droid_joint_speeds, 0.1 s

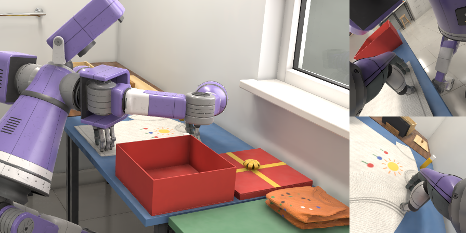R joints -51 102 82 101 110 -52 -35, 521 -314 16, 0 0 -100, 64 77 0, 47, tips 15 15 124, 21 77 125, 4 77 125, -12 77 122. L joints 116 14 -88 134 85 -60 -5, 212 -102 16, 0 0 -100, 56 83 0, 46, tips 15 -16 124, 21 -77 125, 4 -77 125, -12 -77 122. Torso joints 250. Base. Camera -1298 -1191 753, 84 44 -32, 48 -87 6

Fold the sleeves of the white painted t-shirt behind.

[0.00, 0.00, 0.00, 0.00, 0.00, 0.00, 0.00, 0.60, 0.000, 0.022, 0.001, 0.000, -0.025, 0.001, 0.000, -0.010, -0.002, 0.000, -0.026, 0.000, 0.00, 0.00, 0.00, 0.00, 0.00, 0.00, 0.00, 0.59, -0.001, -0.016, 0.001, 0.000, 0.027, 0.001, 0.001, 0.025, -0.001, 0.000, 0.026, 0.000, 0.000, 0.000, 0.000, 0.00]
